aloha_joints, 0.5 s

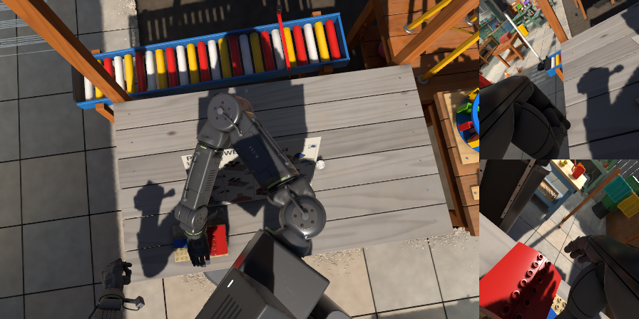R joints 85 26 -118 129 91 -38 -40, 223 8 885, 0 1 -100, -69 73 1, 81, tips 12 -22 97, 17 100 97, 4 101 99, -11 101 96, -24 98 78. L joints 36 82 -64 138 46 -38 44, 371 195 916, -3 -20 -98, -88 47 -7, 0, tips 18 -37 68, 15 -39 104, 5 -37 62, -9 -34 55, -19 -32 50. Torso joints 746. Base. Camera 198 -124 1933, 9 -15 -98, -81 -59 1
[0.633, 1.426, -1.119, 2.416, 0.797, -0.660, 0.768, 0.00, 0.018, -0.037, 0.068, 0.015, -0.039, 0.104, 0.005, -0.037, 0.062, -0.009, -0.034, 0.055, -0.019, -0.032, 0.050, 1.491, 0.458, -2.053, 2.259, 1.583, -0.660, -0.698, 1.00, 0.012, -0.022, 0.097, 0.017, 0.100, 0.097, 0.004, 0.101, 0.099, -0.011, 0.101, 0.096, -0.024, 0.098, 0.078, 0.746, 0.000, 0.000, 0.000]

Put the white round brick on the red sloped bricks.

[0.632, 1.425, -1.119, 2.415, 0.796, -0.660, 0.768, 0.00, 0.018, -0.037, 0.068, 0.014, -0.040, 0.105, 0.005, -0.037, 0.062, -0.008, -0.034, 0.055, -0.019, -0.032, 0.050, 1.503, 0.461, -2.042, 2.267, 1.601, -0.668, -0.697, 1.00, 0.013, -0.017, 0.100, 0.019, 0.095, 0.101, 0.004, 0.097, 0.101, -0.011, 0.079, 0.098, -0.023, 0.089, 0.084, 0.746, 0.000, 0.000, 0.000]
